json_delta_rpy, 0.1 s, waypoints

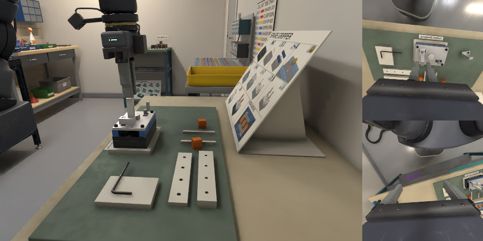R 274 -121 320, 0 0 -100, 0 100 0, 110. L 431 230 147, 3 1 -100, -23 97 0, 17. Base. Camera 693 -208 266, -29 89 -36, 95 31 -1

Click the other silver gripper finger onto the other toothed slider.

{"right": {"position": {"x": -0.7, "y": 0.1, "z": 0.1}, "rotation": {"roll": 0.0, "pitch": -0.1, "yaw": 0.0}}, "left": {"position": {"x": -10.6, "y": 38.9, "z": 27.3}, "rotation": {"roll": 0.0, "pitch": 0.3, "yaw": 23.4}, "grip": 0.22}, "base": {"forward": -0.2, "left": -0.5, "turn_left": 0.0}}
